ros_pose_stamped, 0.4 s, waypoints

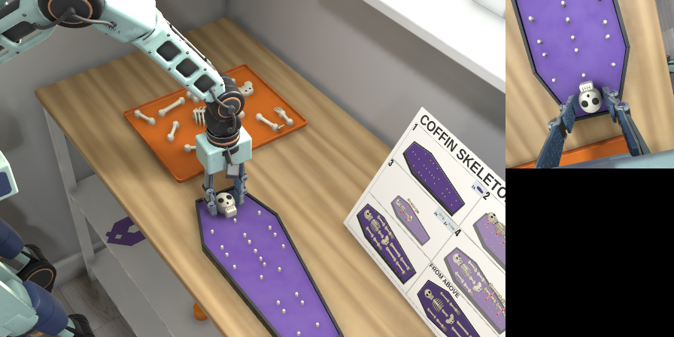R 464 -252 843, 0 0 -100, -99 12 0, 50. Base. Camera -65 -1081 1930, 41 57 -71, 81 -58 1
pose: {position: {x: 0.4645, y: -0.2524, z: 0.8429}, orientation: {x: -0.662, y: 0.749, z: 0.000, w: 0.002}}
gripper: {position: 0.0497}
base: {forward: 0.0000, left: 0.0000, turn_left: 0.000}

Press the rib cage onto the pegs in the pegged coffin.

pose: {position: {x: 0.4650, y: -0.2509, z: 0.8574}, orientation: {x: -0.664, y: 0.748, z: 0.000, w: 0.002}}
base: {forward: -0.0001, left: 0.0000, turn_left: 0.000}
